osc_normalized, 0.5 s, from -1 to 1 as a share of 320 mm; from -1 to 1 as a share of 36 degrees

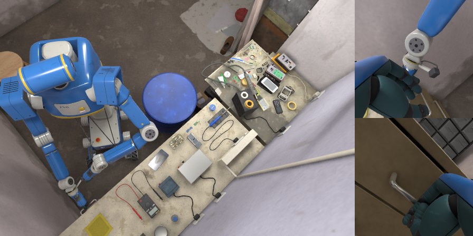R 624 -101 21, 32 13 -94, 87 36 34, 0, tips 21 44 80, 19 38 120, 6 44 74. L 458 -11 186, 1 1 -100, -52 85 0, 21, tips 15 -29 125, 21 -65 125, 4 -65 125. Base. Camera 648 387 1840, -27 11 -96, 18 98 6

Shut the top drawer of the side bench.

[-0.010, -0.009, 0.000, 0.000, 0.000, 0.000, 1.00, 0.000, 0.000, 0.000, 0.000, 0.000, 0.000, 0.000, 0.000, 0.000, 0.000, 0.000, 0.000, 0.000, 0.000, 0.000, 0.56, 0.000, 0.000, 0.000, 0.000, 0.000, 0.000, 0.000, 0.000, 0.000, 0.000, 0.000, 0.000]
